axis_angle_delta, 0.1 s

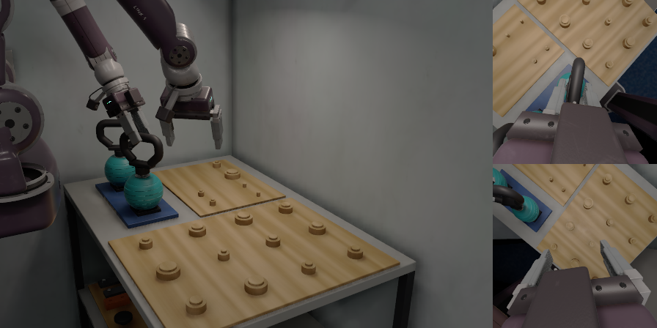R 431 -54 281, 27 32 -91, 76 -64 0, 94. L 403 217 221, 27 -42 -87, -84 -55 0, 36. Base. Camera 23 -967 579, 48 81 -33, 86 -50 1

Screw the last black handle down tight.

right position: -0.1 0.0 0.0; rotation: 0.61 -0.80 -0.02 0.1
left position: 0.2 0.1 2.3; rotation: 0.87 0.49 -0.02 1.8
base: 0.0 0.0 0.0
